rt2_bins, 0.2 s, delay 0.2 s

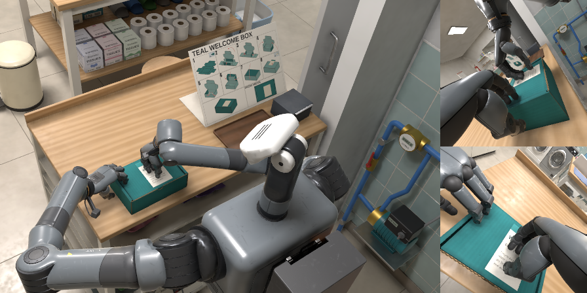R 552 0 91, -26 -1 -97, 96 6 -26, 24, tips 17 26 123, 25 65 124, 6 67 124, -14 68 121. L 564 128 75, 15 -42 -90, -32 84 -44, 40, tips 17 -18 123, 26 -75 125, 6 -76 124, -15 -75 121. Base. Camera -357 536 1357, 51 -45 -73, -57 -81 10

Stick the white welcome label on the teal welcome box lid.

0 138 129 128 128 128 128 170 128 128 128 128 129 128 128 128 128 128 128 128 128 128 128 128 128 128 151 128 128 128 128 128 128 128 129 128 128 128 128 128 128 128
